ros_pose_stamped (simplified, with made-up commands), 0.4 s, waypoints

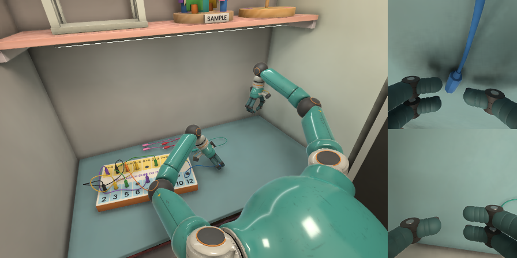R 601 -454 173, 0 1 -100, -3 100 1, 22, tips 0 -20 129, 12 19 131, -12 19 131. L 510 -129 17, -25 -46 -85, 96 -25 -15, 22, tips 0 20 129, 12 -19 130, -12 -19 130. Base. Camera -77 373 716, 72 -44 -54, -55 -84 -4
right_pose: {position: {x: 0.6010, y: -0.4540, z: 0.1734}, orientation: {x: 0.016, y: -1.000, z: -0.003, w: 0.001}}
right_gripper: {position: 0.0224}
right_thumb: {thumb_x: 0.0000, thumb_y: -0.0205, thumb_z: 0.1294}
right_index: {index_x: 0.0115, index_y: 0.0190, index_z: 0.1307}
right_middle: {middle_x: -0.0115, middle_y: 0.0190, middle_z: 0.1307}
left_pose: {position: {x: 0.5099, y: -0.1289, z: 0.0170}, orientation: {x: 0.751, y: 0.603, z: -0.250, w: 0.104}}
left_gripper: {position: 0.0220}
left_thumb: {thumb_x: 0.0000, thumb_y: 0.0204, thumb_z: 0.1293}
left_index: {index_x: 0.0115, index_y: -0.0186, index_z: 0.1305}
left_middle: {middle_x: -0.0115, middle_y: -0.0189, middle_z: 0.1304}
base: {forward: 0.0000, left: 0.0000, turn_left: 0.000}

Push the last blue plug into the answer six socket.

right_gripper: {position: 0.0222}
right_thumb: {thumb_x: 0.0000, thumb_y: -0.0197, thumb_z: 0.1288}
right_index: {index_x: 0.0115, index_y: 0.0192, index_z: 0.1308}
right_middle: {middle_x: -0.0115, middle_y: 0.0192, middle_z: 0.1308}
left_pose: {position: {x: 0.5099, y: -0.1290, z: 0.0038}, orientation: {x: 0.752, y: 0.601, z: -0.249, w: 0.104}}
left_gripper: {position: 0.0223}
left_index: {index_x: 0.0115, index_y: -0.0184, index_z: 0.1306}
left_middle: {middle_x: -0.0115, middle_y: -0.0187, middle_z: 0.1302}
